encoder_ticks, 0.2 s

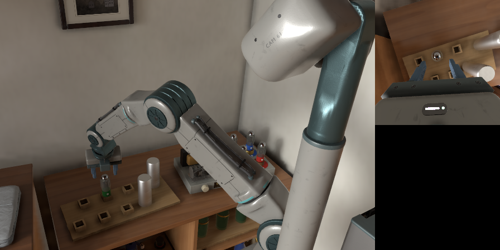R joints -34 48 -15 84 -3 33 41, 673 235 148, 34 -8 -94, -22 -98 0, 60. Torso joints 496. Base. Camera -322 501 921, 74 -44 -50, -50 -87 3
1656,2593,1882,3002,2009,2424,2517,60,496,0,0,2048

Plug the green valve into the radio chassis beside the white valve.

1659,2602,1884,2996,2010,2420,2516,60,496,0,0,2048
